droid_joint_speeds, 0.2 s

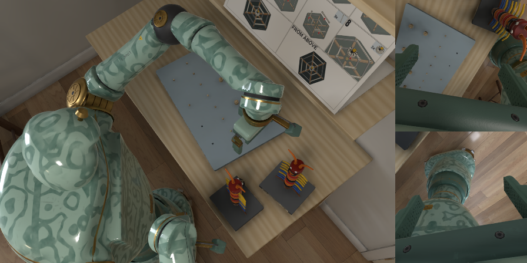R joints 116 46 -80 139 -102 116 -123, 281 -159 293, 0 0 -100, 0 -100 0, 110. L joints 130 19 -104 81 -98 118 -31, 483 87 362, -3 4 -100, -78 -63 0, 110. Torso joints 341. Base. Camera 399 -243 1187, -6 40 -92, 99 -10 -11

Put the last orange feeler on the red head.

[0.00, -0.01, 0.00, 0.00, 0.00, 0.00, 0.01, 0.00, 0.00, 0.01, 0.00, 0.01, 0.00, 0.00, 0.00, 0.00, 0.000, 0.000, 0.000, 0.00]
